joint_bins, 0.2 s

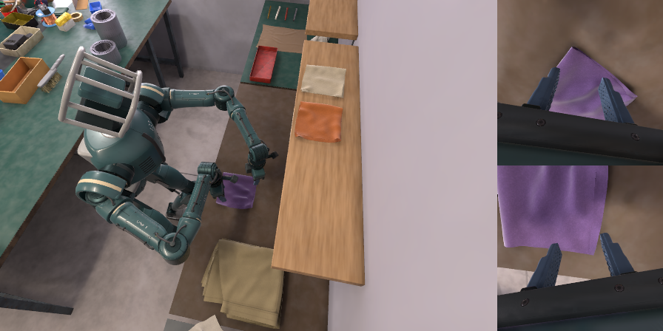R joints 87 27 -92 115 76 -85 71, 401 -39 854, 18 6 -98, 32 -95 0, 54. L joints 91 15 -97 72 96 -89 -101, 523 64 854, -7 4 -100, 40 -91 -7, 54. Torso joints 309. Base. Camera 598 -537 1929, -9 52 -85, 99 17 0

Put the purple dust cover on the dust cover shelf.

132 130 126 125 133 133 102 124 129 128 127 127 128 126 156 124 128 128 128 128
